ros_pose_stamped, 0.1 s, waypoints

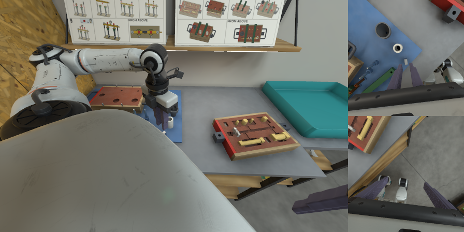R 346 -138 167, 0 0 -100, 0 -100 0, 128. L 272 344 98, 0 0 -100, 16 -99 0, 25. Base. Head 52 46. Camera 119 64 469, 43 55 -71, 79 -61 0
right_pose: {position: {x: 0.3460, y: -0.1383, z: 0.1666}, orientation: {x: -1.000, y: 0.000, z: 0.000, w: 0.001}}
right_gripper: {position: 0.1280}
left_pose: {position: {x: 0.2724, y: 0.3440, z: 0.0984}, orientation: {x: 0.997, y: 0.078, z: -0.001, w: 0.001}}
left_gripper: {position: 0.0249}
base: {forward: 0.0000, left: 0.0000, turn_left: 0.000}
head: {pan: 0.914, tilt: 0.795}

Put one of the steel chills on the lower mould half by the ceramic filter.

right_pose: {position: {x: 0.3463, y: -0.1384, z: 0.1665}, orientation: {x: -1.000, y: 0.000, z: 0.000, w: 0.001}}
left_pose: {position: {x: 0.2726, y: 0.3440, z: 0.0588}, orientation: {x: 0.997, y: 0.080, z: -0.002, w: 0.001}}
base: {forward: 0.0000, left: -0.0001, turn_left: 0.000}
head: {pan: 0.905, tilt: 0.797}
